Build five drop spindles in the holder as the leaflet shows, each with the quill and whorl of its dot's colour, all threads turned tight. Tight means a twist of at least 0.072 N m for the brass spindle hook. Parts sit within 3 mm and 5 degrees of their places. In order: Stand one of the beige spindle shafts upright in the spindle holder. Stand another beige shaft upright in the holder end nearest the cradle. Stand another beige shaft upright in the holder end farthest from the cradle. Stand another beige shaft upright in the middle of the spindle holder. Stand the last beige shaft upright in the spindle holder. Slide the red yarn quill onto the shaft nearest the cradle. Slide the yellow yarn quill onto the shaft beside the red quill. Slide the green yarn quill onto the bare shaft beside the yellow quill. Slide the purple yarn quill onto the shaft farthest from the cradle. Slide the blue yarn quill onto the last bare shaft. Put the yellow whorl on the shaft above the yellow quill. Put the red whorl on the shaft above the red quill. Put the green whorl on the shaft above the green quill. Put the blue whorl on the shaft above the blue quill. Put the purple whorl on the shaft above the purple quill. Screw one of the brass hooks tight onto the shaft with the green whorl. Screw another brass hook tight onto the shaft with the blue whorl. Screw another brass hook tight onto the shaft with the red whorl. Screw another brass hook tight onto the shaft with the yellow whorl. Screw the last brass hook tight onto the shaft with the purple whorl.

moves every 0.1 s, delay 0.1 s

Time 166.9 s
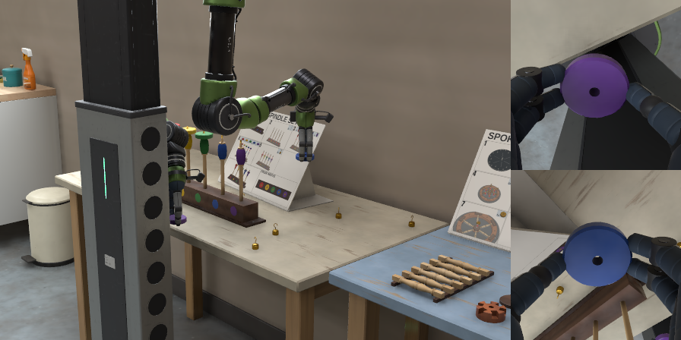C515 R538631795501600501502501400049t500467645i512534647m488533646e477587716 L446669754500600502521502402049t500533645i512468646m488467646e383582824

R441467501499486501500
R441468502499486501500
R440470503499487501500
R439473504499487500500
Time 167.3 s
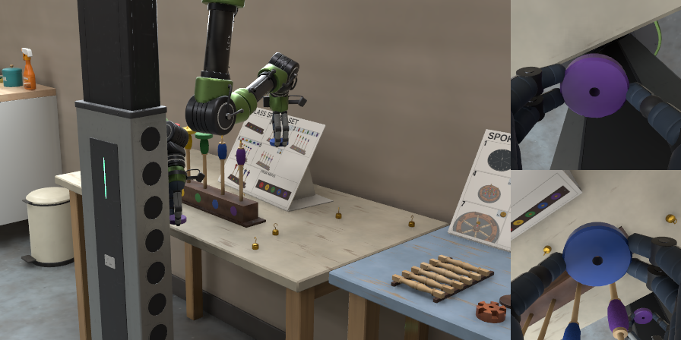C515 R518619795501600500519500402049t500467645i512534647m488533646e475585707 L446669754500600502521502402049t500533645i512468646m488467646e383582824

R437477504499486500500
R436481504499486501500
R435486504499485501500
R435491504500486501500
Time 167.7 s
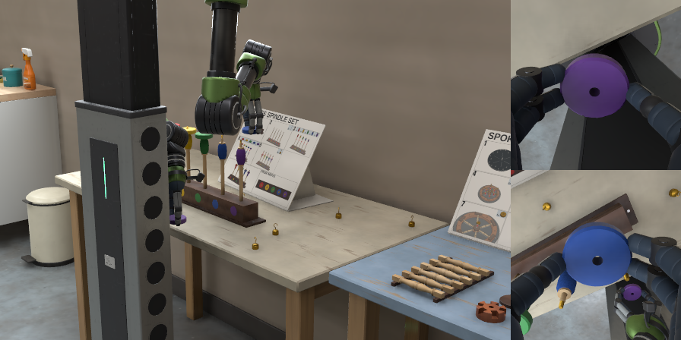C515 R496611796502600499534498406049t500467645i512534647m488533646e482584701 L446669753500600502521502402049t500533645i512468646m488467646e383582824

R439497504500487501500
R446503503500489501500
R459508502500491501500
R472510501500494501500
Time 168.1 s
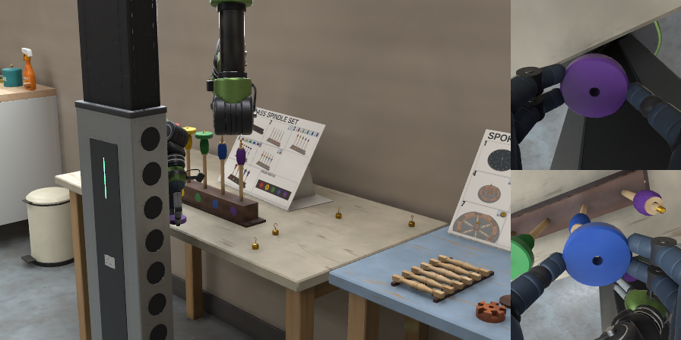C515 R475609797502600498548498413049t500467645i512534647m488533646e490584703 L446669754500600502521502402049t500533645i512468646m488467646e383582824

R486508500
R494504500
hold
hold
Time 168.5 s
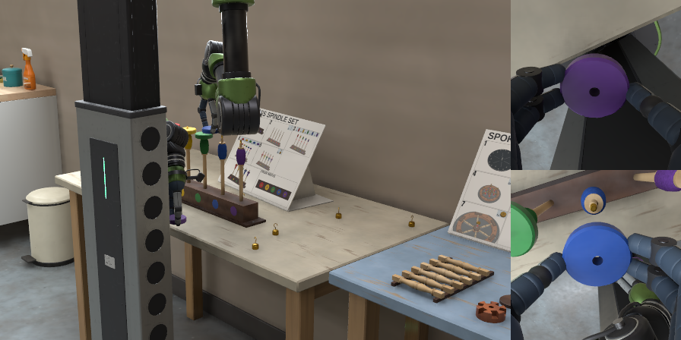C515 R468612797502600498553498415049t500467645i512534647m488533646e493585703 L446669754500600502521502402049t500533645i512468646m488467646e383582824

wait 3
R500500499
hold
hold
R508501504
R516502508
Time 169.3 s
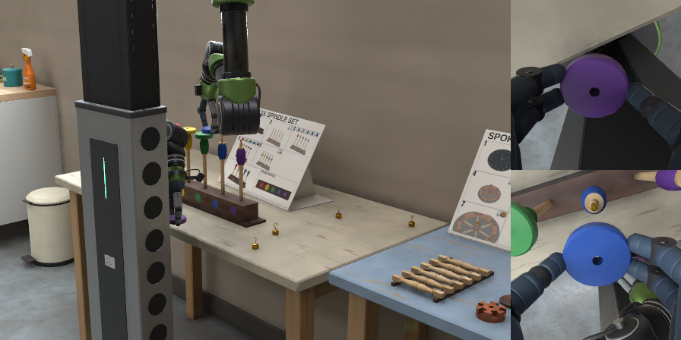C515 R468612797502600499553498415049t500467645i512534647m488533646e493585703 L446669754500600502521502402049t500533645i512468646m488467646e383582824

R522504512500499501500
R522507512
R516509508
R508510504
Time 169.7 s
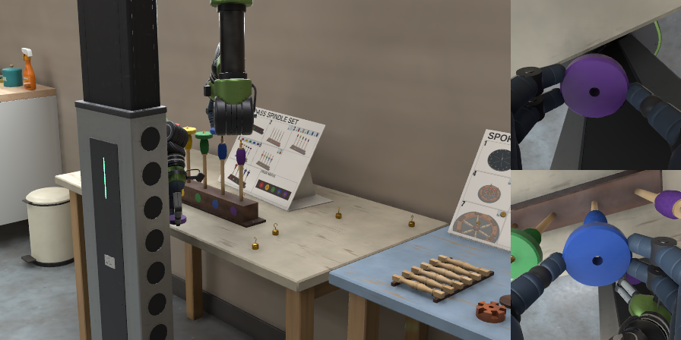C515 R475614801501600498554498416049t500467645i512534647m488533646e489585705 L446669754500600502521502402049t500533645i512468646m488467646e383582824

R502511500
R500513499
R499514499
R499514499
